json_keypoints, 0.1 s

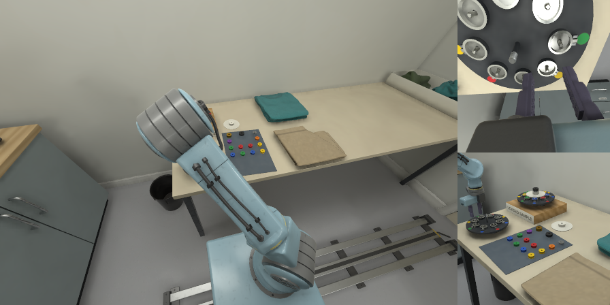R 513 210 88, 1 1 -100, -99 -14 -1, 35. Camera 17 167 638, 65 -15 -74, -23 -97 0
{"arm": {"points": [512.0, 209.2, 207.5, 539.9, 213.7, 87.7, 485.4, 206.1, 87.4]}}

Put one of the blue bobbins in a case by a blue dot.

{"arm": {"points": [522.9, 170.6, 226.5, 546.3, 181.4, 106.7, 500.3, 161.5, 106.4]}}
